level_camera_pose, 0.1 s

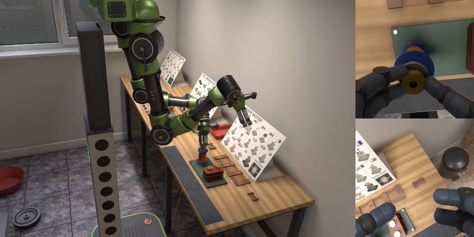R 328 621 1166, 50 87 2, -8 7 -99, 38, tips 0 -28 129, 12 27 131, -12 27 131. L 174 930 1447, 0 100 1, 15 1 -99, 18, tips 0 18 144, 12 -17 145, -12 -17 145. Base. Camera 1074, 1 47 88, 100 -3 0
R582655541550587502492507401038t500500500i500500500m500500500 L544732612500600501515501401018t500500500i500500500m500500500 B500500500

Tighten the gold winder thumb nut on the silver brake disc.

L543732612501600500456500410003t500487495i500510497m500510497
